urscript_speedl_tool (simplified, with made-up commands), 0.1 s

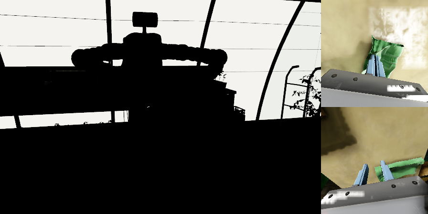R -48 353 1123, 21 98 4, -18 0 98, 36. L 148 426 1192, -8 100 -1, -97 -8 -22, 2. Base. Camera 1282, 0 23 97, 100 -1 0

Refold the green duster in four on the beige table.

right: speedl(in_tool([0.000, 0.000, 0.000, 0.00, 0.00, 0.00]), a=5)
right: rq_move(172)
left: speedl(in_tool([0.004, 0.048, -0.035, -0.02, 0.00, 0.00]), a=5)
left: rq_move(255)
set_base([0.000, 0.000, 0.00])
